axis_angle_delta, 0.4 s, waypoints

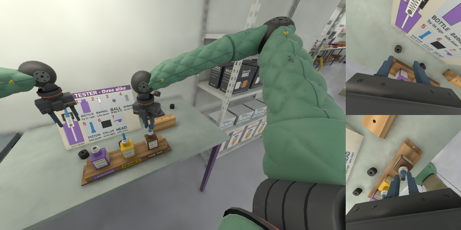R 567 -123 180, 0 0 -100, -64 -77 0, 20. L 720 204 212, 0 0 -100, 34 -94 0, 54. Base. Camera 142 -38 540, 73 -36 -58, -44 -90 0

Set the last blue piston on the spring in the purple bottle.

right position: 4.0 -1.5 2.9; rotation: -0.02 -0.03 1.00 10.1
left position: -0.1 0.0 0.1
base: 0.0 0.0 0.0
